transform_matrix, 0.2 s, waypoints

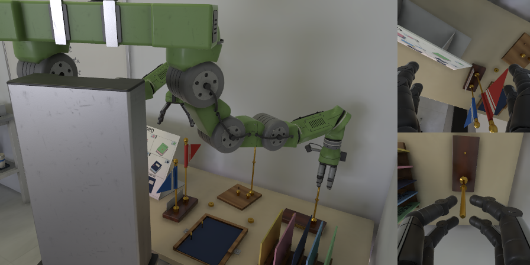R 434 -637 209, 0 0 -100, 95 -32 0, 17, tips 18 -16 147, 18 17 147, -18 16 147, -18 -16 147. L 636 -19 333, 0 0 -100, 0 -100 0, 126, tips 18 74 147, 18 -74 147, -18 -74 147, -18 74 147. Base. Camera -690 -344 815, 92 15 -36, 17 -98 2
right matrix: 0.324 0.946 -0.004 0.434 0.946 -0.324 0.001 -0.637 0.000 -0.005 -1.000 0.209; gripper: 0.017; thumb: 0.018 -0.016 0.147; index: 0.018 0.017 0.147; middle: -0.018 0.016 0.147; ring: -0.018 -0.016 0.147
left matrix: 1.000 0.000 -0.002 0.636 0.000 -1.000 0.001 -0.019 -0.002 -0.001 -1.000 0.333; gripper: 0.126; thumb: 0.018 0.074 0.147; index: 0.018 -0.074 0.147; middle: -0.018 -0.074 0.147; ring: -0.018 0.074 0.147
base: 0.000 0.000 0.000

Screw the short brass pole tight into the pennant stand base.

right matrix: -0.166 0.986 -0.005 0.444 0.986 0.166 0.000 -0.638 0.001 -0.005 -1.000 0.209; gripper: 0.016; index: 0.018 0.016 0.147
left matrix: 1.000 0.000 -0.001 0.636 0.000 -1.000 0.000 -0.019 -0.001 0.000 -1.000 0.333
